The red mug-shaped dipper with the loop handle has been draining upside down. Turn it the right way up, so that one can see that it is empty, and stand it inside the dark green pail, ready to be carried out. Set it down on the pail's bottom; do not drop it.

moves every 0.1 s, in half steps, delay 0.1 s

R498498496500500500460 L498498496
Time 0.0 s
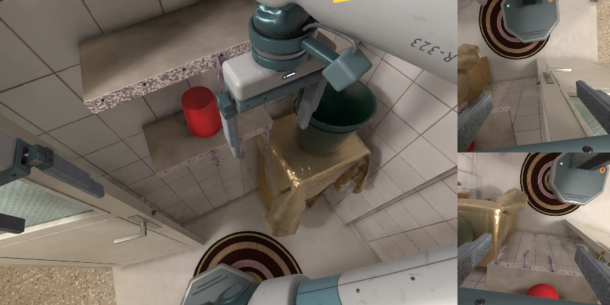C559 R509581303500600500409500459128e572534250 L416581273500600500409500459128e340529238

R501504497497504504460
R503512501493512508460
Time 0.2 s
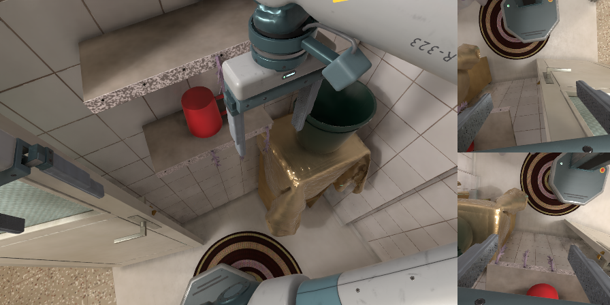C559 R509581303500600500409500459092e572534250 L416581273500600500409500459128e340529238

R505526506488524515460
R509542513481536523469
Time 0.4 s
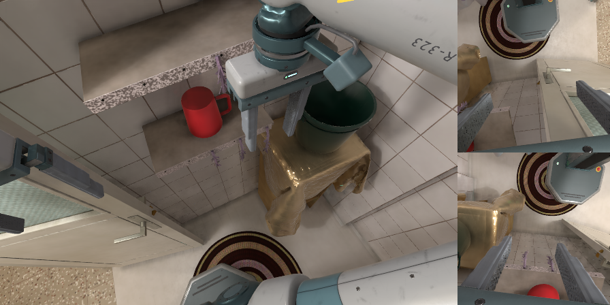C559 R510582304497600497407496463053e573535250 L416581273500600500409500459128e340529238

R512554519473546530500
R515560524468554534500e549572525
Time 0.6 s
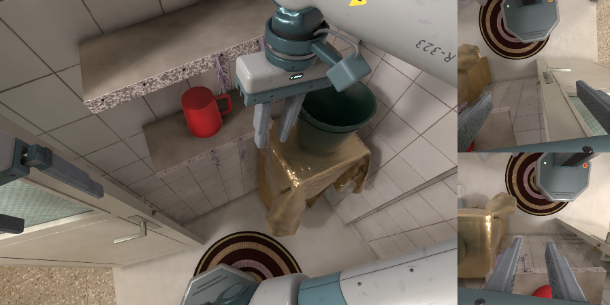C559 R510586305490599492404488474036e575538252 L416581273500600500409500459128e340529238

R515564526467558537500e550582519
R514564527467558537500e554590513
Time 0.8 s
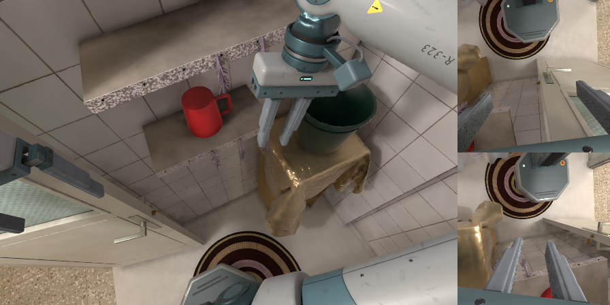C559 R512591307478596485403476491036e580545254 L416581273500600500409500459128e340529238

R514562527467558537500e553596507
R513562529467558537500e549594500
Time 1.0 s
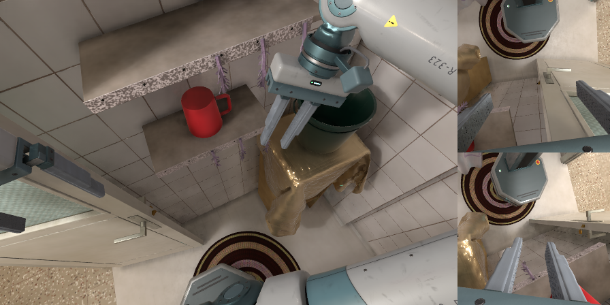C559 R513597310464591481407466510036e584552255 L417581273500600500409500459128e340529238

R512562532465560538500e542584490
R513562534465560538500e534568478
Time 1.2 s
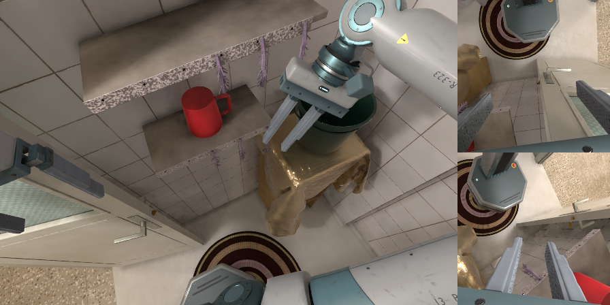C559 R514602313451585479414458530036e589560255 L416581273500600500409500459128e340529238

R514560536465558538500e526550471
R516558539467558537500e520536469
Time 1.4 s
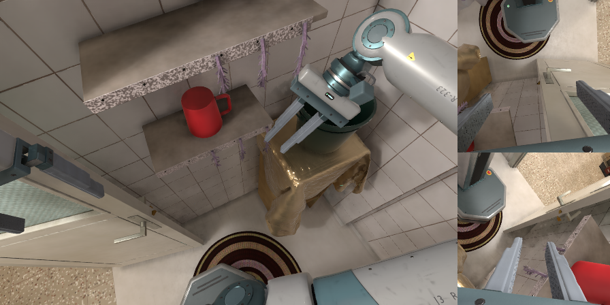C559 R515607316438576480426453548036e592566254 L416581273500600500409500459128e340529238

R509554545467558537500e514524475
R501548551467558537500e512526485
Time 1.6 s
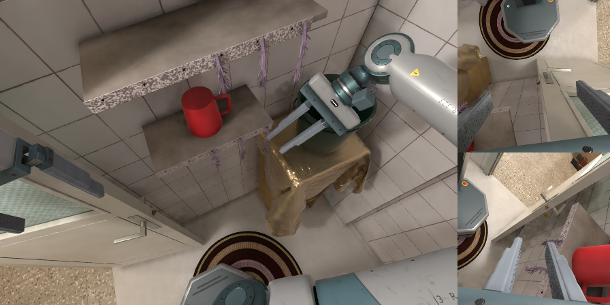C559 R517612320427567484441451565036e594570251 L416581273500600500409500459128e340529238

R491542561465558538500e510528497
R481534573465558538500e508530507
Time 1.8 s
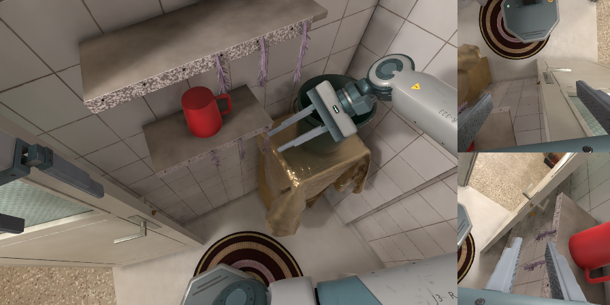C559 R517616324418557491458453578036e595572249 L416581273500600500409500459128e340529238

R469528583465558538500
R457520592466558540500
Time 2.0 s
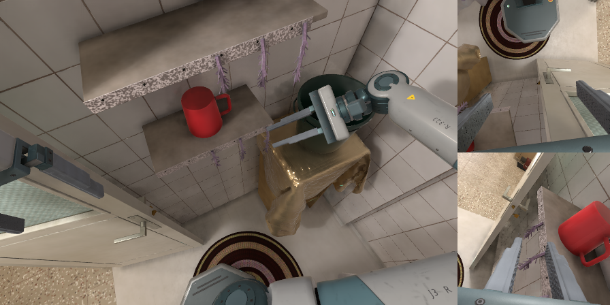C559 R515620331412547499477458588036e596574249 L416581273500600500409500459128e340529238

R444512601466558540500
R437506609467558541500
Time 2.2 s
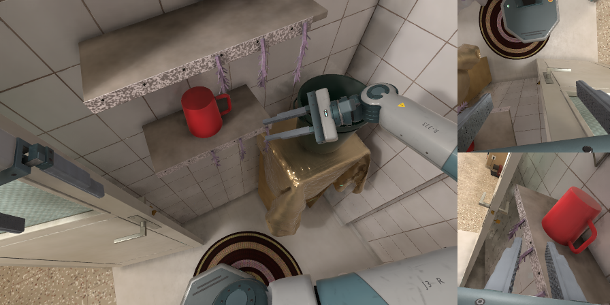C559 R511621339408537510497466594036e596577251 L416581273500600500409500459128e340529238

R433502611467556541500
R434500608469554541500
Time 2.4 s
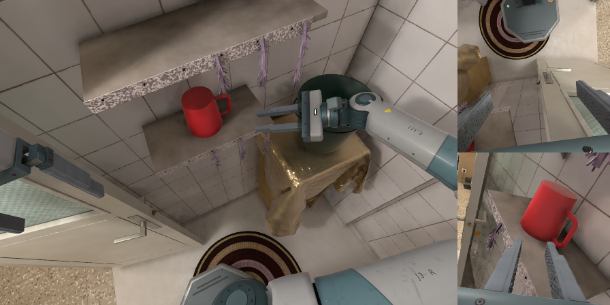C559 R506622348406528522516477596036e596581254 L416581273500600500409500459128e340529238

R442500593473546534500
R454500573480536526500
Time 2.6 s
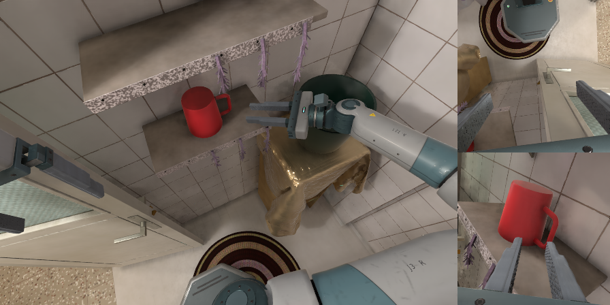C559 R500622357408520534532489594036e596586258 L416581273500600500409500459128e340529238

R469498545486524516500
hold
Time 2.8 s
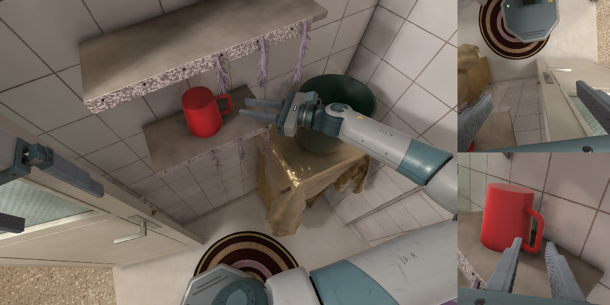C559 R496623363410516542542498591036e596590262 L416581273500600500409500459128e340529238

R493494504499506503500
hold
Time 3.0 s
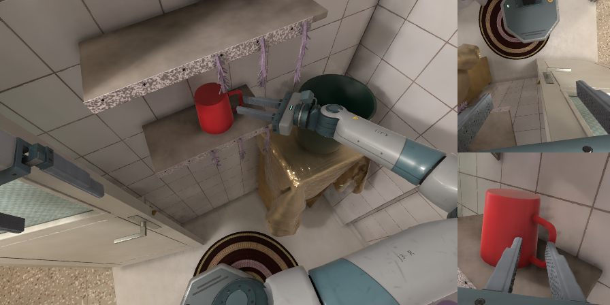C559 R495623365412515544545500589036e596592263 L416581273500600500409500459128e340529238

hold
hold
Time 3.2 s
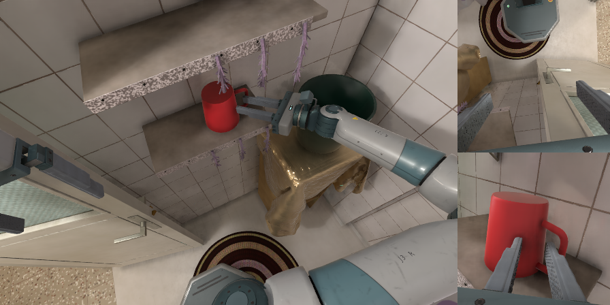C559 R495623365412514545545500589036e596592263 L416581273500600500409500459128e340529238

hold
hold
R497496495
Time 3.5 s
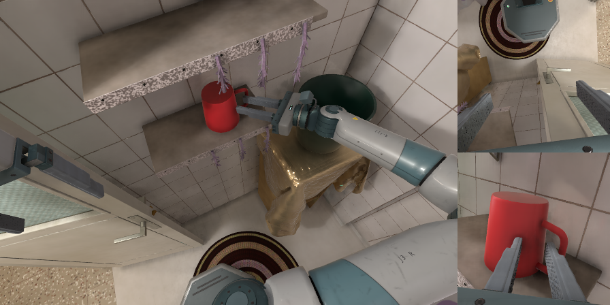C559 R495623365412514545545500589036e596592263 L416581273500600500409500459128e340529238

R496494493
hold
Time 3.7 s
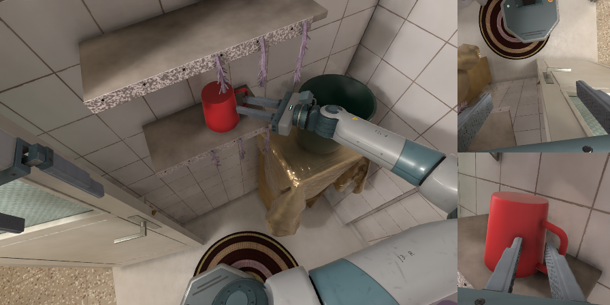C559 R495623365412514545545500589036e596592263 L416581273500600500409500459128e340529238

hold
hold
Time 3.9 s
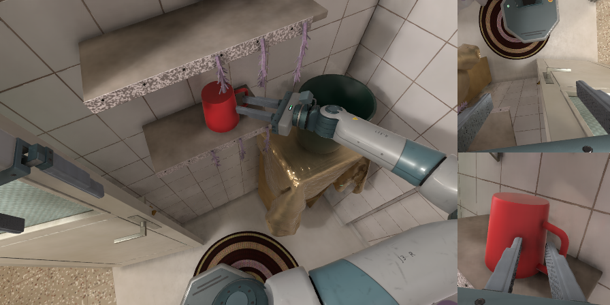C559 R495622365412514545545500589036e596592263 L416581273500600500409500459128e340529238

hold
R513496491
R530494489500502500500
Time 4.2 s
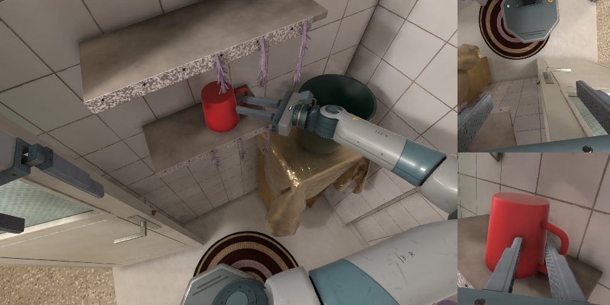C559 R495622365412514545545500589036e596592263 L416581273500600500409500459128e340529238

R552494500500514500500
R561498518500524500500
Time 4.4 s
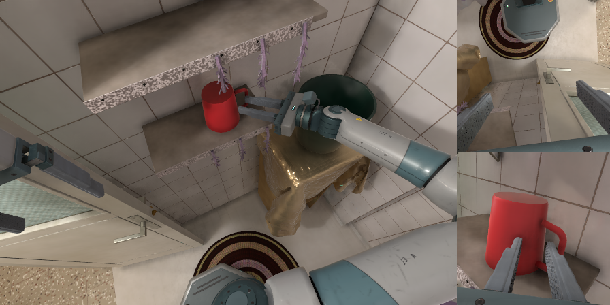C559 R498622364412514546546500589036e596591261 L416581273500600500409500459128e340529238

R538506539500528500500
R507510553499526498500
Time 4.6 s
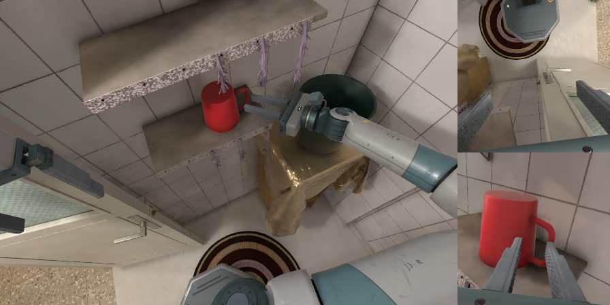C559 R503622366416514552553500585036e597589258 L416581273500600500409500459128e340529238

R477512552
R465508545
